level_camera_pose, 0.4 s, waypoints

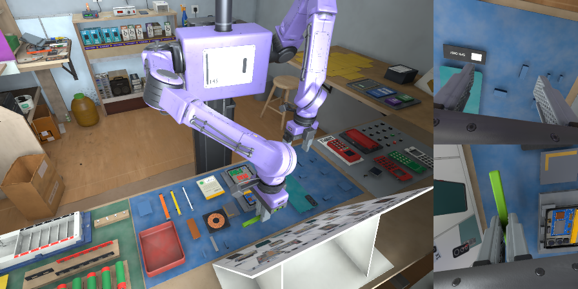R 129 563 394, 0 100 1, -48 -1 88, 10. L 280 545 648, -1 100 0, 92 1 40, 82. Base. Camera 618, 0 62 78, 100 0 0
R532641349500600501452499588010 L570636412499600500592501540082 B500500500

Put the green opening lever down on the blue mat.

R532650346500600500461500592000
